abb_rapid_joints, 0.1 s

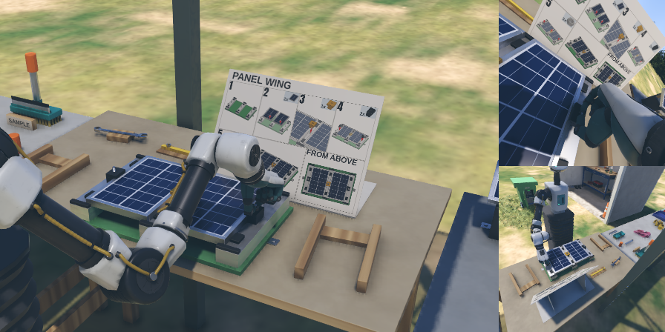R joints 27 28 95 24 -83 6, 554 -394 70, 0 0 -100, 100 -7 0, 2, tips 18 34 106, 19 58 108, 7 43 65, -10 41 58, -21 40 53. Torso joints 340. Base. Camera -528 -885 811, 80 38 -47, 44 -90 2
MoveAbsJ [27.0,27.7,95.3,24.5,-82.5,6.1], vmax, fine, tool0;
g_MoveTo 1.6;
Set_thumb [18.0,33.9,106.1];
Set_index [18.5,57.7,107.5];
Set_middle [6.7,43.4,65.0];
Set_ring [-9.8,41.2,58.0];
Set_little [-21.4,40.1,52.8];
Set_torso [340.3];
Set_base [0.0,0.0,0.0];

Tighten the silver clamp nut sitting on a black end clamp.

MoveAbsJ [27.3,22.0,94.9,9.2,-85.2,19.2], vmax, fine, tool0;
g_MoveTo 0.0;
Set_thumb [19.8,50.3,96.5];
Set_index [22.3,40.1,96.5];
Set_middle [6.7,44.4,63.2];
Set_ring [-9.9,41.8,56.9];
Set_little [-21.2,40.6,51.7];
Set_base [0.0,0.1,0.0];
